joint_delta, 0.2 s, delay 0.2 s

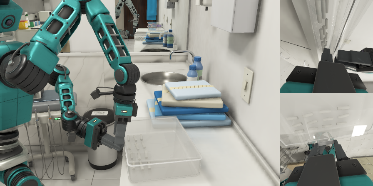R joints 135 -10 133 132 57 45 130, 250 -367 942, -13 9 -99, -60 -80 1, 49. L joints 65 -23 -117 84 -20 -42 -169, 254 -361 898, 31 -92 -24, 8 -23 97, 0. Torso joints 197. Camera -209 -927 1362, 66 66 -35, 71 -71 -1

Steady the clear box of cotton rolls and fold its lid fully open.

R509471443449397638567490 L501502498511506487497500
